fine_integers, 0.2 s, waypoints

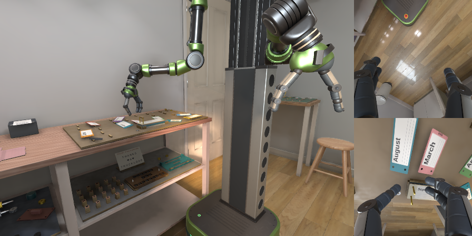R 393 -430 105, -10 0 -99, -96 -28 10, 50, tips 0 -34 145, 12 33 147, -12 33 147. L 321 392 214, 0 0 -100, -58 82 0, 126, tips 0 75 145, 12 -74 147, -12 -74 147. Base. Camera 872 527 295, -63 -74 -22, -76 65 -3
39315,-42955,10522,24557,-18470,-1252,5000,0,-3415,14541,1151,3303,14671,-1152,3286,14700,32098,39180,21367,-9543,29925,27,12610,0,7518,14543,1152,-7409,14653,-1151,-7409,14653,0,0,0

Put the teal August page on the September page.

41597,-45404,10477,22335,-20467,-1508,4997,0,-3449,14573,1151,3258,14702,-1151,3286,14729,32135,39162,21367,-9542,29924,46,12610,0,7519,14542,1151,-7410,14652,-1152,-7410,14652,4,-1,0
